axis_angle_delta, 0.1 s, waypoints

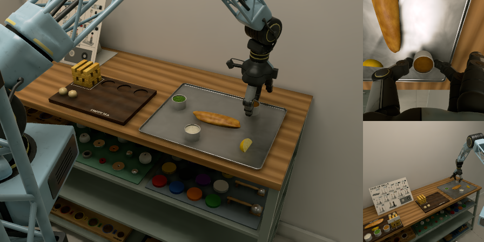R 637 -550 917, 4 -1 -100, 94 -34 4, 48, tips 0 -37 176, 30 114 166, 0 34 178, -30 112 167. Camera -404 -406 1600, 80 8 -60, 10 -99 1

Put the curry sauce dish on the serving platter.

position: 0.7 2.3 1.9; rotation: 0.37 0.76 0.54 0.1; gripper: 3.4; thumb: 0.0 0.4 -0.1; index: 0.0 -0.1 0.1; middle: 0.0 -0.9 -0.2; ring: 0.0 0.0 0.0
